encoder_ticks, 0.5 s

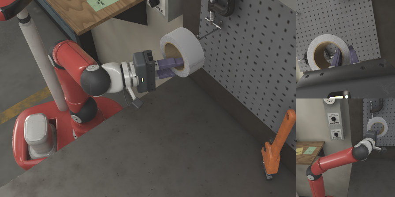R joints 37 -1 -31 66 79 73 25, 404 -302 1176, 100 3 -4, -4 -2 -100, 22. Torso joints 191. Camera 258 -909 1928, 5 57 -82, 98 -17 -6
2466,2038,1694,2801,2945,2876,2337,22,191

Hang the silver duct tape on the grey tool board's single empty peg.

2419,2030,1747,2812,2896,2786,2353,0,191
